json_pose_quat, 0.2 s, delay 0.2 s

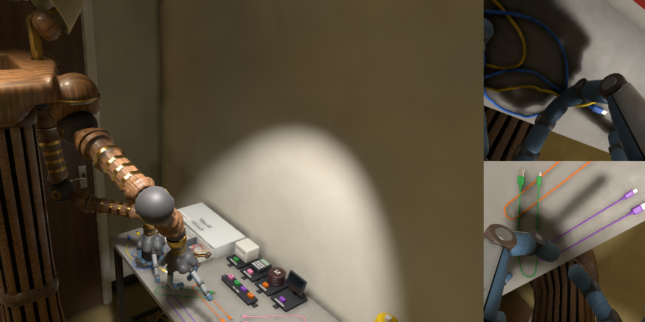R 404 -420 149, 20 4 -98, -96 -18 -20, 23, tips 0 -21 163, 146 0 158, 0 21 163, -146 0 157. L 418 -80 19, 5 0 -100, 97 -26 5, 0, tips 0 7 165, 116 0 177, 0 -8 165, -116 0 177. Base. Camera -294 -1619 1277, 57 72 -38, 80 -60 6
{"right": {"position": [0.404, -0.420, 0.149], "rotation": [0.077, -0.766, 0.635, -0.065], "gripper": 0.023, "thumb": [0.000, -0.021, 0.163], "index": [0.146, 0.000, 0.158], "middle": [0.000, 0.021, 0.163], "ring": [-0.146, 0.000, 0.157]}, "left": {"position": [0.418, -0.080, 0.019], "rotation": [0.016, 0.793, 0.609, 0.018], "gripper": 0.000, "thumb": [0.000, 0.007, 0.165], "index": [0.116, 0.000, 0.177], "middle": [0.000, -0.008, 0.165], "ring": [-0.116, 0.000, 0.177]}, "base": [0.000, 0.000, 0.000]}

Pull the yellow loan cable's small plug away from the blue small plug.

{"right": {"position": [0.405, -0.420, 0.149], "gripper": 0.022, "index": [0.146, 0.000, 0.157]}, "left": {"position": [0.423, -0.080, 0.016], "rotation": [0.015, 0.783, 0.621, 0.018], "thumb": [0.000, 0.009, 0.161], "index": [0.129, 0.000, 0.169], "middle": [0.000, -0.007, 0.160], "ring": [-0.128, 0.000, 0.171]}}
